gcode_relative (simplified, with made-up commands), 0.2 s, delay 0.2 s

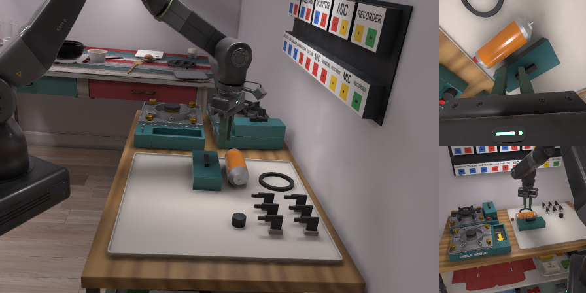R 450 -408 121, 0 0 -100, -100 1 0, 20. Base. Camera -517 -817 532, 85 37 -39, 43 -90 10

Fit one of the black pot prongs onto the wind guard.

G91 G1 X-25.8 Y-47.9 Z-7.9 A-0.2 B-0.5 C8.8 S20.2
